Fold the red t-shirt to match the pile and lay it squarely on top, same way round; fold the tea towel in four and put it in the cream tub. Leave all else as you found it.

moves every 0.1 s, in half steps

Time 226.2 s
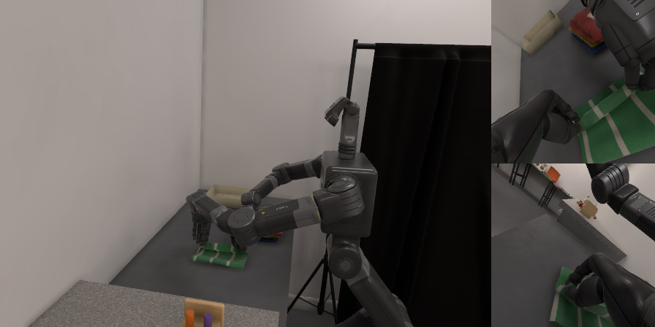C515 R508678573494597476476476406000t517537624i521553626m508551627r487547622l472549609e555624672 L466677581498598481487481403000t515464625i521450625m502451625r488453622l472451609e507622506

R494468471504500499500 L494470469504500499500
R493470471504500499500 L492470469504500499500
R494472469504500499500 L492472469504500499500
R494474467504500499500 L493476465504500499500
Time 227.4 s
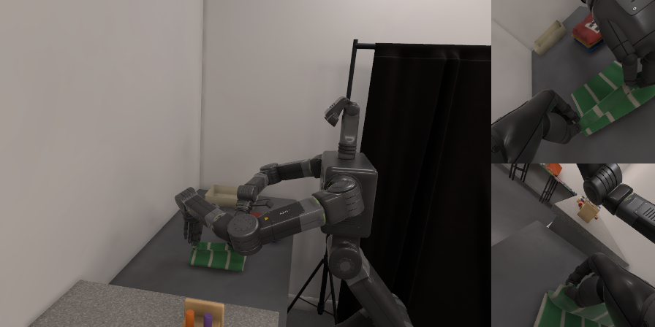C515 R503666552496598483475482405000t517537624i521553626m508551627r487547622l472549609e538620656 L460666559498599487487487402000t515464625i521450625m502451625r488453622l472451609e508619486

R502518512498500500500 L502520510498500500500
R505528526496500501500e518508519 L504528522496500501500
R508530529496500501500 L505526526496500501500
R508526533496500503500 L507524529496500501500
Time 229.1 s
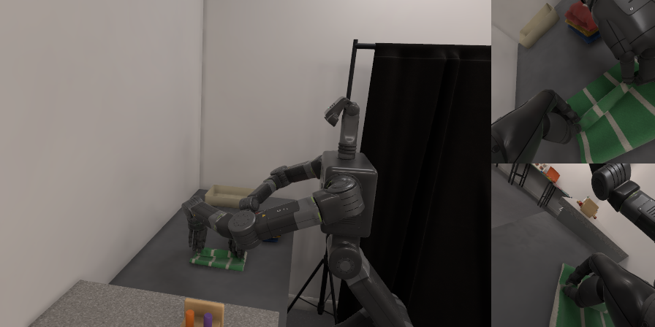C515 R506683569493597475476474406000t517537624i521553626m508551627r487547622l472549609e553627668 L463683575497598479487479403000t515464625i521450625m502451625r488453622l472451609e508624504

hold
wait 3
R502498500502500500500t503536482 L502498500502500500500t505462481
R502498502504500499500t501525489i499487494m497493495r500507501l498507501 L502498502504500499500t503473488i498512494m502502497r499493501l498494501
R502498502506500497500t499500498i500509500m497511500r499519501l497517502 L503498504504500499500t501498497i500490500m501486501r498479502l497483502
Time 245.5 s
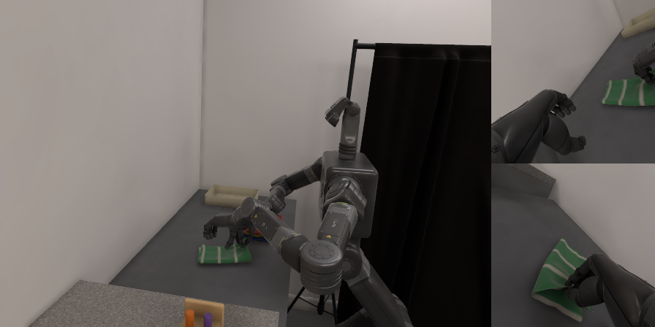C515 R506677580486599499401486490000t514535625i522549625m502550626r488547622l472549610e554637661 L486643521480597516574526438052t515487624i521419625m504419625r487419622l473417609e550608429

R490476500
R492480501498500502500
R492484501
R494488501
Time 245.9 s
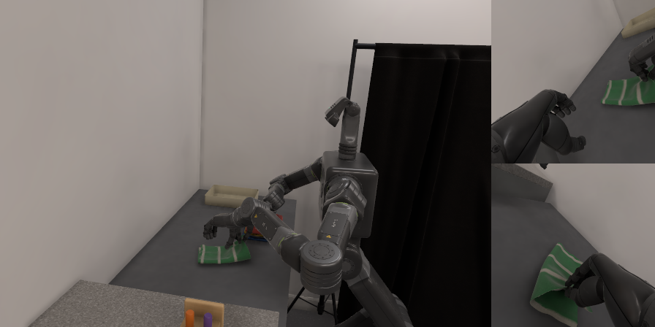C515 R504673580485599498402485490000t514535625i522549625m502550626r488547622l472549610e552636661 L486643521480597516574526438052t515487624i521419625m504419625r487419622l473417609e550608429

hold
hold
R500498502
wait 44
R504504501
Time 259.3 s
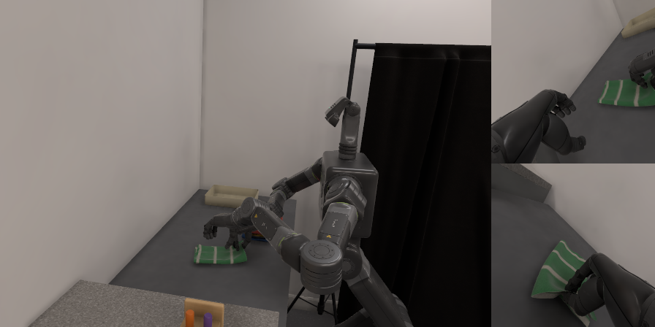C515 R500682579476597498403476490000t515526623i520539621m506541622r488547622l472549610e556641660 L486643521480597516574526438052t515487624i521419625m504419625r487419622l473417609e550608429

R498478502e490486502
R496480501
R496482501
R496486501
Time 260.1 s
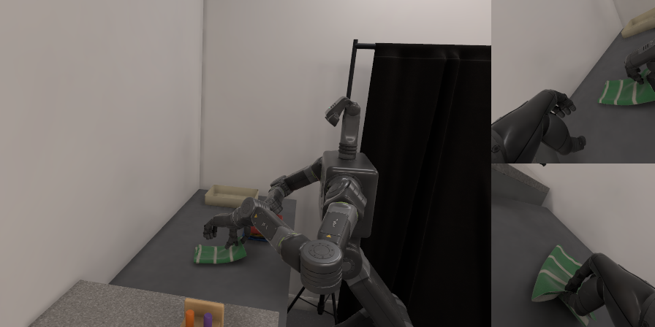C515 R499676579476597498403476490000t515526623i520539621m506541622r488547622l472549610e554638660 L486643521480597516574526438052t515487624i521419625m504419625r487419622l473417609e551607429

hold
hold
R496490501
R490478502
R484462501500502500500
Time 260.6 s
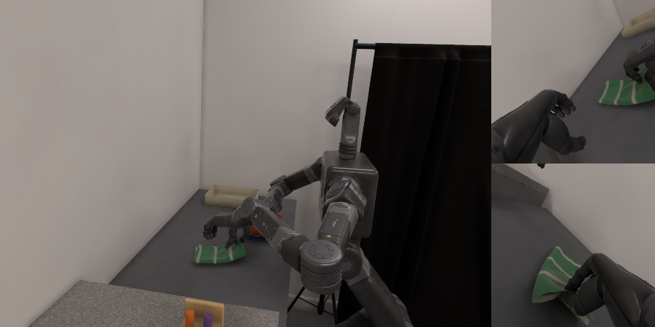C515 R498675579476597498403476490000t515526623i520539621m506541622r488547622l472549610e553637660 L486643521480597516574526438052t515487624i521419625m504419625r487419622l473417609e551607429

R480454502500504500500
R476450500500504500500
R474450503500504500500e473474495
R474450505e475472497
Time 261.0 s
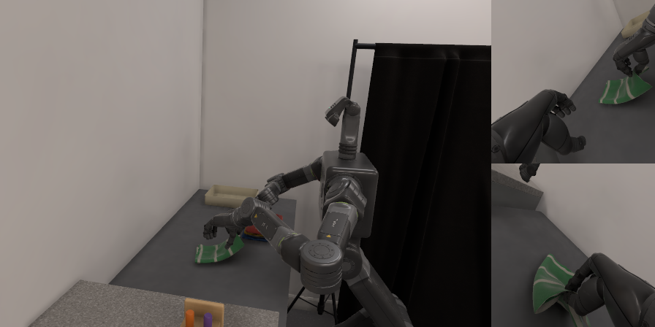C515 R493664579476597498403476493000t515526623i520540621m506541622r488547622l472549610e548633658 L486643521480597516574526438052t515487624i521419625m504419625r487419622l473417609e551608429

R475450507500504500500e477474496
R473450507500504500500e478474494
R473448507500504500500e478474494
R473448507498504500500e478474494
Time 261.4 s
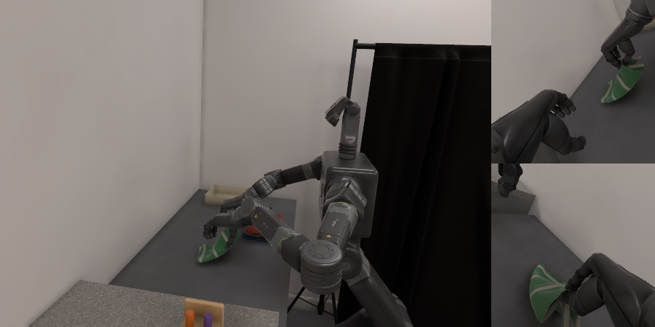C515 R487654580476597499403476495000t515526623i520540621m506541622r488547622l472549610e543628657 L486643521480597516574526438052t515487624i521419625m504419625r487419622l473417609e551607429

R473450507498504500500e480474493
R471450509500506500500e480472493
R471450509
R472454511500504500500
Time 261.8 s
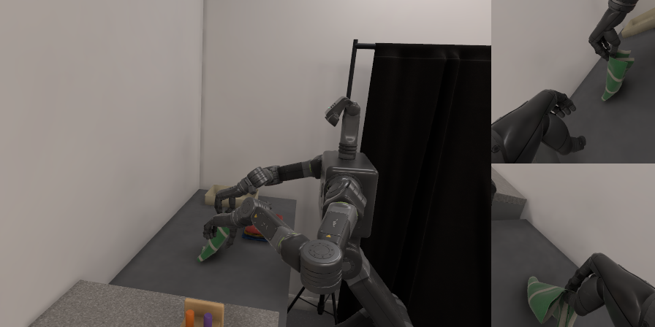C515 R481644581476597500403476499000t515526623i520540622m506541622r488547622l472549610e539622656 L486643521480597516574526438052t515487624i521419625m504419625r487419622l473417609e551607429

R474458511500504502500
R476460513500504502500
R479464516500504502500
R478468524500504502500
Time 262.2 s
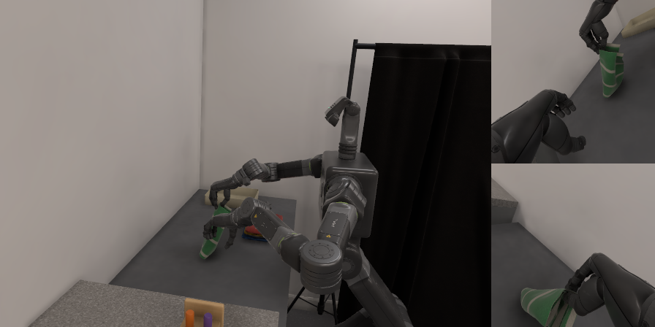C515 R475636583475597500403475501000t515526623i520540622m506541622r488547622l472549610e537618655 L486643521480597516575526438052t515487624i521419625m504419625r487419622l473417609e551607429

R480470532500504502500
R483470542498506502500
R486470547
R488474555500504502500
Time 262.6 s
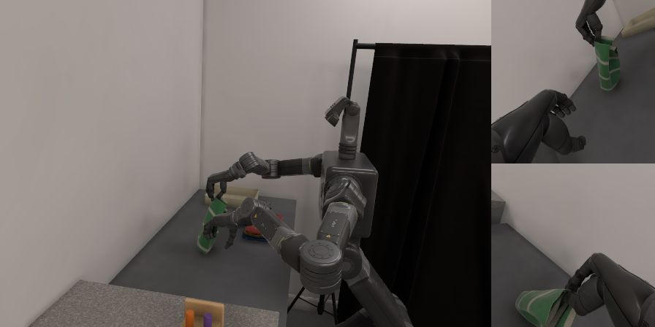C515 R471631590474597501403474504000t515526623i520540622m506541622r488547622l472549610e538615659 L486643521480597516574526438052t515487624i521419625m504419625r487419622l473417609e550607429

R488476557500504502500e521482535
R492480554501504504500
R495484548
R497488539500502502500
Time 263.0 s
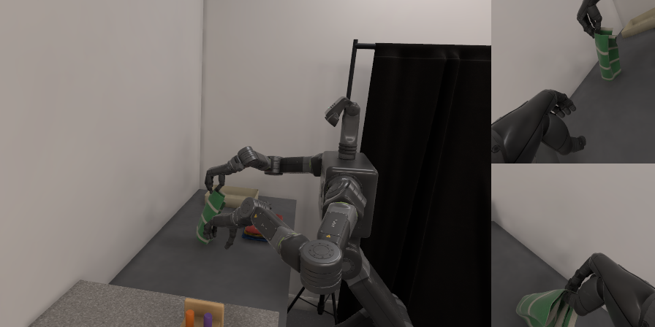C515 R468626602473596502404472507000t515526623i520540622m506541622r488547622l472549610e542612665 L486643521480597516574526438052t515487624i521419625m504419625r487419622l473417609e551608429

R497492529
R499496516500502500500
hold
hold
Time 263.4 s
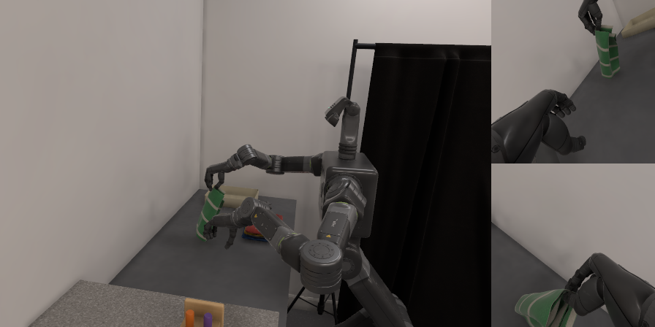C515 R468626606472596502404472508000t515526623i520540622m506541622r488547622l472549610e544611667 L486643521480597516574526438052t515487624i521419625m504419625r487419622l473417609e551608429

hold
hold
hold
R504498499
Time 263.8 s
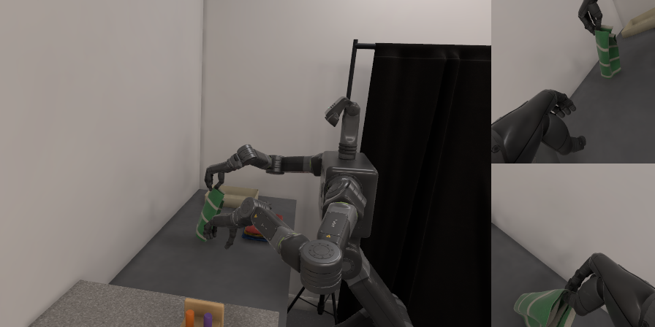C515 R468626605472596502404472508000t515526623i520540622m506541622r488547622l472549610e544611667 L486643521480597516574526438052t515487624i521419625m504419625r487419622l473417609e551608429

hold
hold
hold
hold
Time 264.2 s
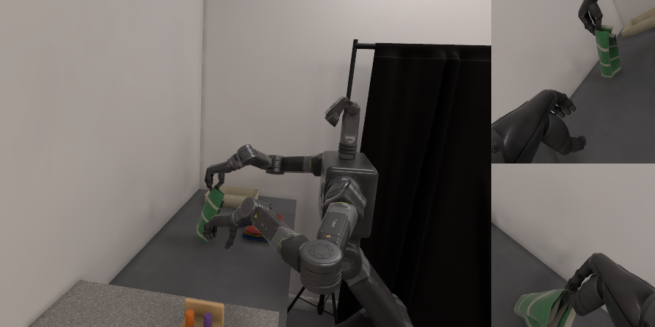C515 R468626605472596502404472508000t515526623i520540622m506541622r488547622l472549610e544611667 L486643521480597516574526438052t515487624i521419625m504419625r487419622l473417609e551608429

hold
hold
hold
hold
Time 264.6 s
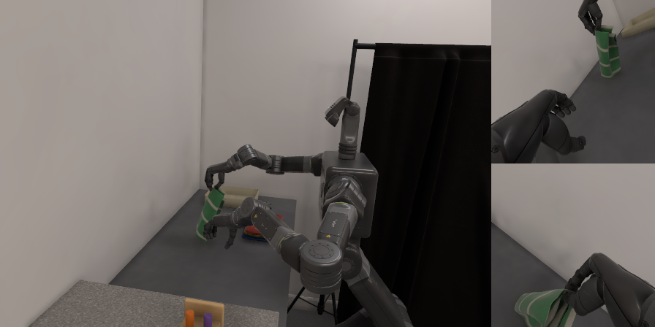C515 R468626605472596502404472508000t515526623i520540622m506541622r488547622l472549610e544612667 L486643521480597516574526438052t515487624i521419625m504419625r487419622l473417609e551608429

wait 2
R498488513
R495480527
R492468544500500498500
R492464554
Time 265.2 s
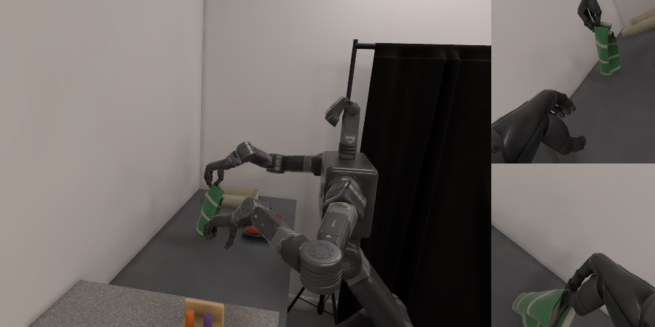C515 R467622610473596502404473508000t515526623i520540622m506541622r488547622l472549610e545610669 L486643521480597516574526438052t515487624i521419625m504419625r487419622l473417609e551608429

R491460561500502498500
R491462563
R493464560
R495466562500500498500e523476524
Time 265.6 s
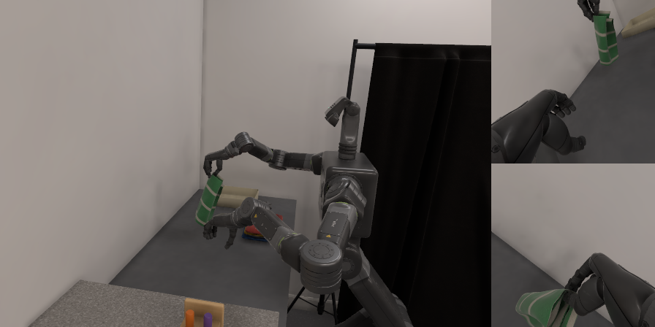C515 R464615622474597502404474509000t515526623i520540622m506541622r488547622l472549610e549606674 L486643521480597516574526438052t515487624i521419625m504419625r487419622l473417609e551608429

R499470561
R504474562500502498500
R508478562500502498500
R512482563
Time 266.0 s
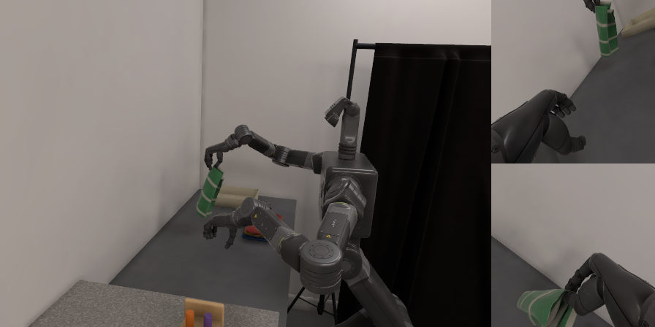C515 R464610633476597502403476509000t515526623i520540622m506541622r488547622l472549610e554602678 L486643521480597516574526438052t515487624i521419625m504419625r487419622l473417609e550608429

R514484563499500496500
R514486563
R514484564499500496500
R516486566499500496500
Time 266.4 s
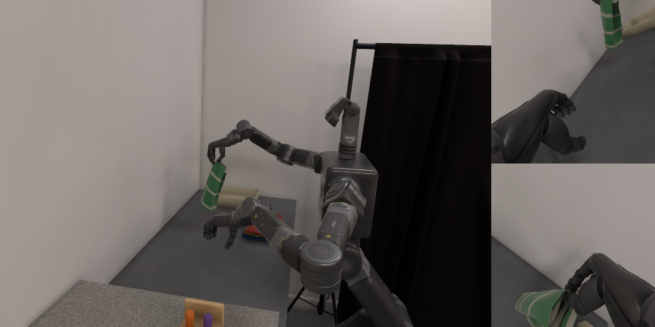C515 R466607648478598502403478509000t515526623i520540622m506541622r488547622l472549610e561601683 L486643521480597516574526438052t515487624i521419625m504419625r487419622l473417609e550608429

R516488566499500496500
R516488566499500496500
R517488568499500496500e529486515
R516488566501500496500
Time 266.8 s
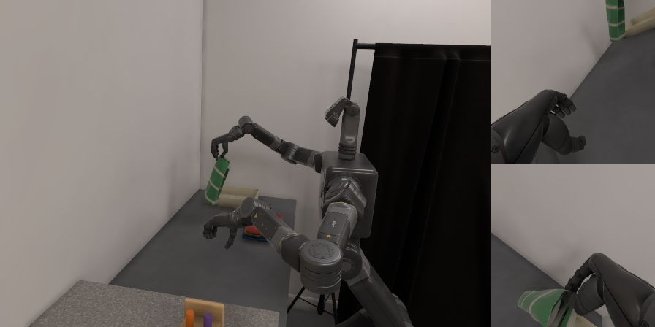C515 R469605661481598501402481509000t515526623i520540622m506541622r488547622l472549610e567599686 L486643521480597516574526438052t515487624i521419625m504419625r487419622l473417609e551608429

R519490568501502496500
R518492566499500496500
R518494566499500496500
R518494564499500496500
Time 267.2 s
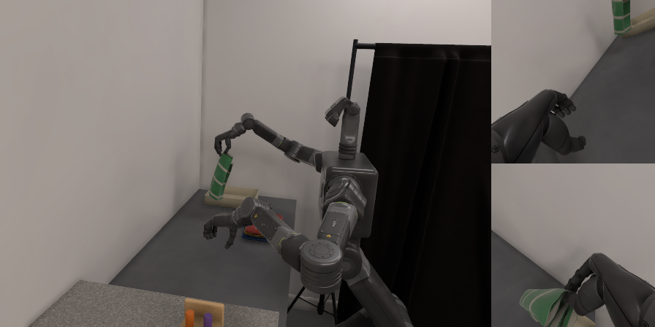C515 R473603677484599501402484509000t515526623i520540622m506541622r488547622l472549610e571597688 L486643521480597516574526438052t515487624i521419625m504419625r487419622l473417609e551608429

R518496564499500496500
R520496563501500496500
R522498561501500496500
R526496560499500494500
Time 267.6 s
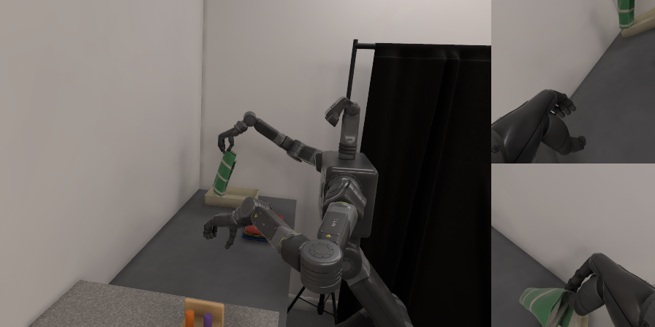C515 R476603690487599501401487509000t515527623i520540622m506541622r488547622l472549610e574597689 L486643521480597516574526438052t515487624i521419625m504419625r487419622l473417609e551608429

R529498558499498494500
R531498559501498494500
R535498558
R537496556499500496500
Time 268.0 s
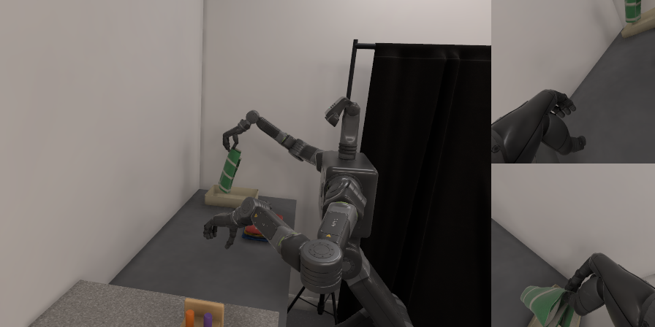C515 R483603703491600501401491508000t515527623i520540622m506541622r488547622l472549610e577595690 L486643521480597516574525438052t515487624i521419625m504419625r487419622l473417609e551608429

R541498555499500494500
R541498555501498494500
R543498553501498494500
R544496553499498494500e515488503
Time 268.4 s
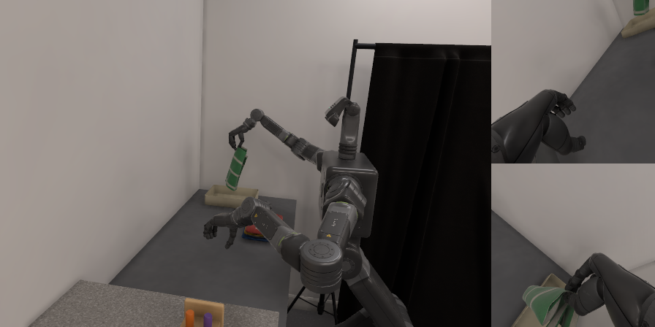C515 R491603715495600500400495507000t515527623i520540622m506541622r488547622l472549610e580594691 L486643521480597516574526438052t515487624i521419625m504419625r487419622l473417609e551608429

R544496551499498494500e513484504
R544498549501498494500
R544500549501500494500
R543500547501498494500
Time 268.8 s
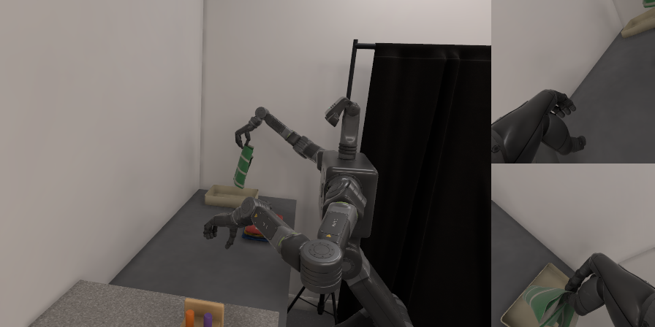C515 R499603724499600500400499506000t515527623i520540622m506541622r488547622l472549610e582592692 L487643521480597516574525438052t515487624i521419625m504419625r487419622l473417609e550608429

R545504543501498494500
R546508540499496494500
R545510534499496494500
R538510528
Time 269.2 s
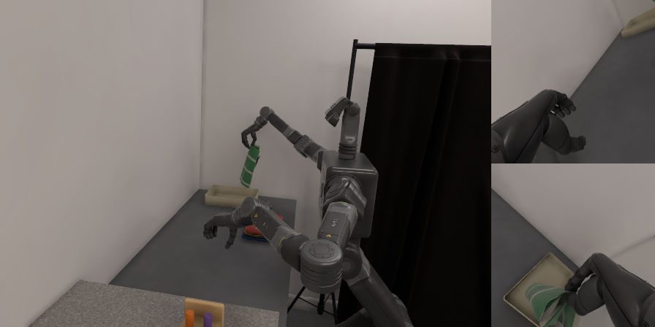C515 R510605735503600499400503504000t515527623i520540622m506541622r488547622l472549610e584590692 L487643521480597516574526438052t515487624i521419625m504419625r487419622l473417609e550608429

R530508521502498498500
R523504514
R511500506500500498500
R504498499500500498500
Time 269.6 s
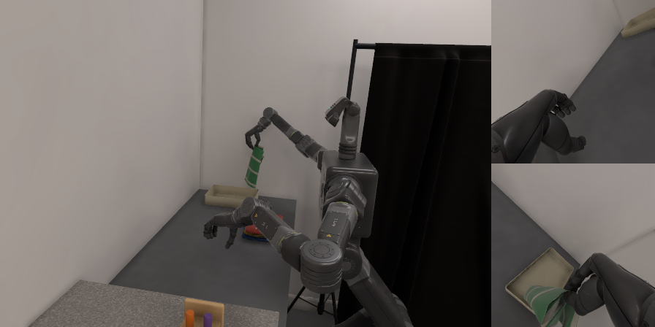C515 R515607739505600499400505503000t515527623i520540622m506541622r488547622l472549610e585590692 L487643521480597516574526438052t515487624i521419625m504419625r487419622l473417609e550608429

hold
hold
hold
hold
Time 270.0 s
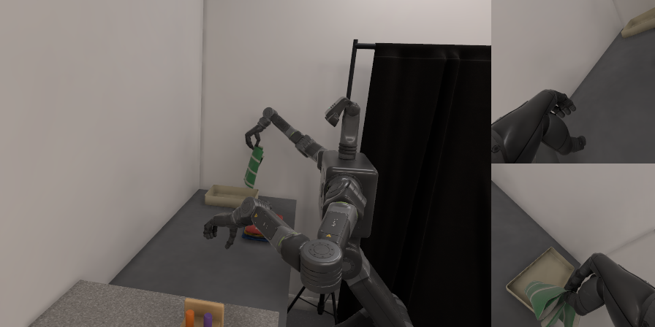C515 R514607739505600500400505503000t515527623i520540622m506541622r488547622l472549610e585590692 L487643521480597516574525438052t515487624i521419625m504419625r487419622l473417609e550608429

hold
R497496494
hold
hold
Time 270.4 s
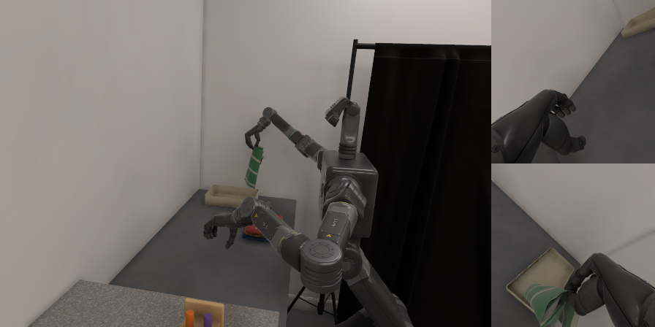C515 R514607738505600500400505503000t515527623i520540622m506541622r488547622l472549610e585590692 L487643521480597516574525438052t515487624i521419625m504419625r487419622l473417609e550608429

hold
hold
hold
hold
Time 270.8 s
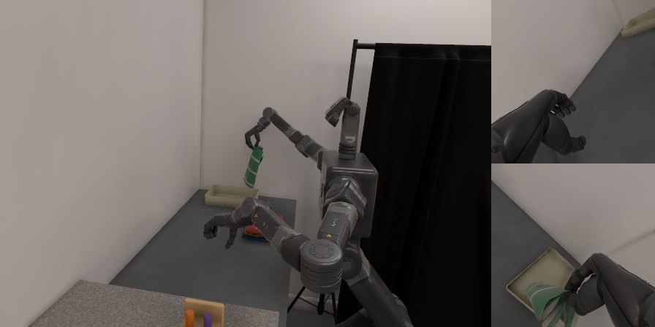C515 R514607738505600500400505503000t515527623i520540622m506541622r488547622l472549610e585590692 L487643521480597516574525438052t515487624i521419625m504419625r487419622l473417609e550608429

hold
hold
hold
hold
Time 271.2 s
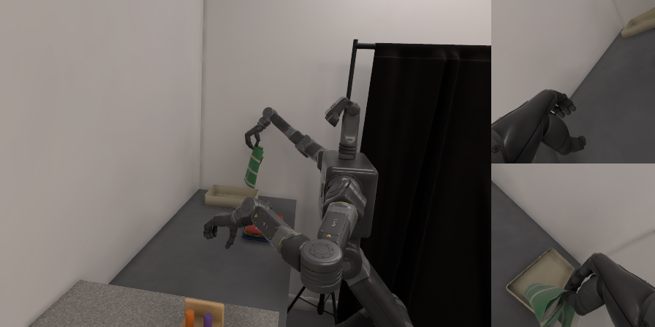C515 R514607738505600500400505503000t515527623i520540622m506541622r488547622l472549610e585590692 L487643521480597516574525438052t515487624i521419625m504419625r487419622l473417609e550608429

hold
hold
hold
hold
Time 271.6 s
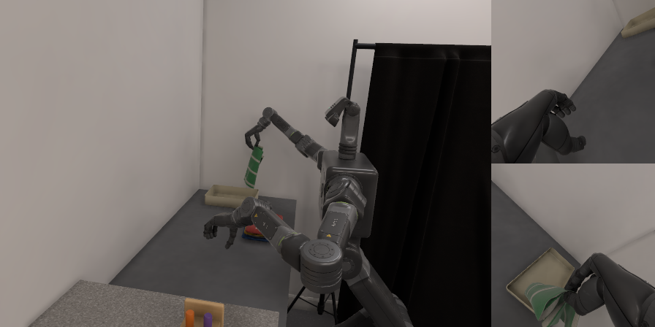C515 R514607738505600500400505503000t515527623i520540622m506541622r488547622l472549610e585590692 L487643521480597516574525438052t515487624i521419625m504419625r487419622l473417609e550608429

hold
hold
hold
hold
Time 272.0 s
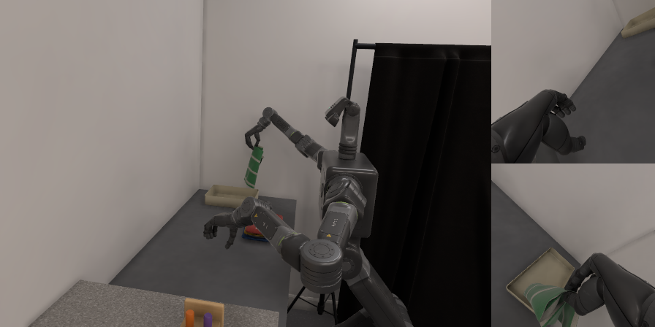C515 R514607738505600500400505503000t515527623i520540622m506541622r488547622l472549610e585590692 L487643521480597516574525438052t515487624i521419625m504419625r487419622l473417609e550608429

hold
hold
hold
hold
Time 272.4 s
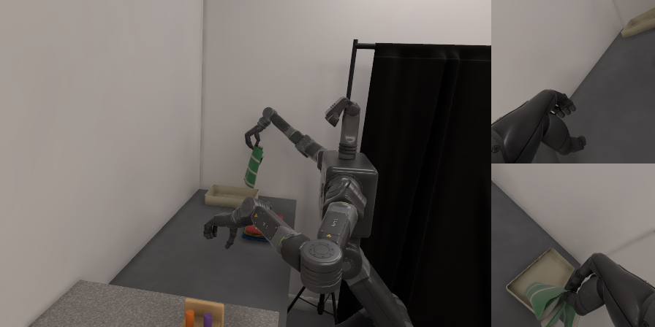C515 R514607738505600500400505503000t515527623i520540622m506541622r488547622l472549610e585590692 L487643521480597516574525438052t515487624i521419625m504419625r487419622l473417609e550608429

hold
hold
hold
hold
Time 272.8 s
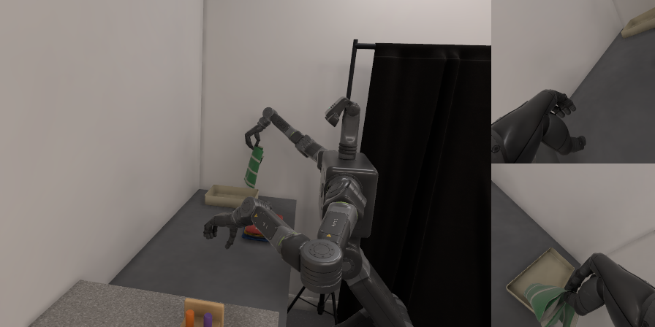C515 R514607738505600500400505503000t515527623i520540622m506541622r488547622l472549610e585590692 L487643521480597516574525438052t515487624i521419625m504419625r487419622l473417609e550608429

hold
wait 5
R497504494
R492510491
R488520490
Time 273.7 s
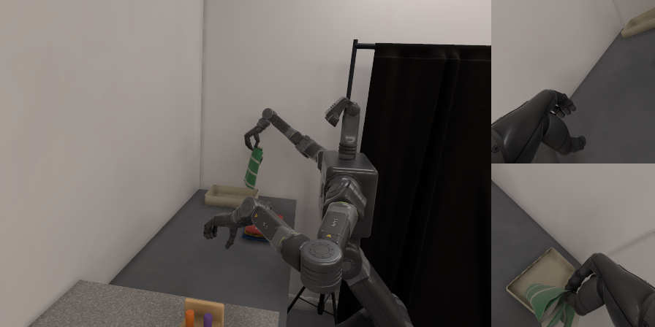C515 R513609737505600500400505503000t515527623i520540622m506541622r488547622l472549610e586591693 L487643521480597516574526438052t515487624i521419625m504419625r487419622l473417609e550608429

R486524488
R488530488
R490530492
R493530495
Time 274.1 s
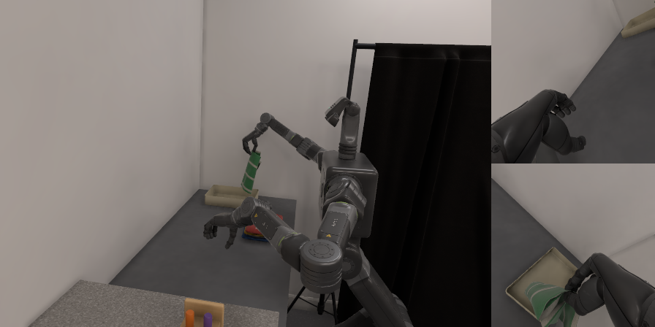C515 R511615736505600500400505503000t515527623i520540622m506541622r488547622l472549610e587594693 L487643521480597516574525438052t515487624i521419625m504419625r487419622l473417609e550608429

R495532497
R499534496
R499534496
R498532498
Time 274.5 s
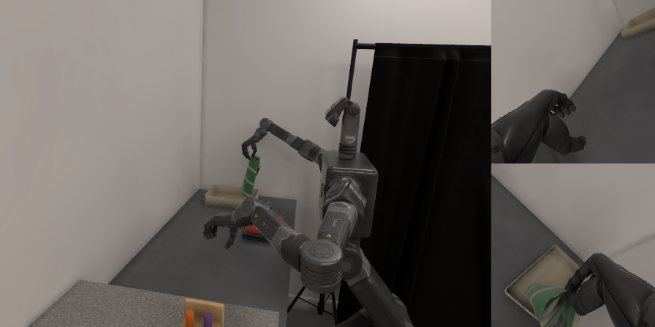C515 R510623735505600499400505503000t515527623i520540622m506541622r488547622l472549610e590596693 L487643521480597516574526438052t515487624i521419625m504419625r487419622l473417609e550608429

R496532499500502502500
R494530499501502504500
R489530498501502504500
R484530499501504506500
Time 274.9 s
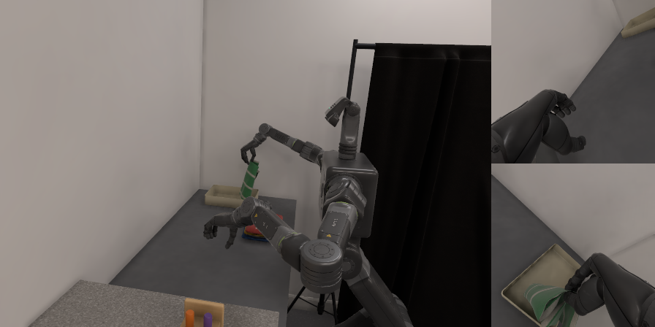C515 R508630736503600500400503504000t515527623i520540622m506541622r488547622l472549610e591598693 L487643521480597516574526438052t515487624i521419625m504419625r487419622l473417609e550608429

R482530499501504506500
R482528501501504506500
R482526501501504506500
R482526499501506506500
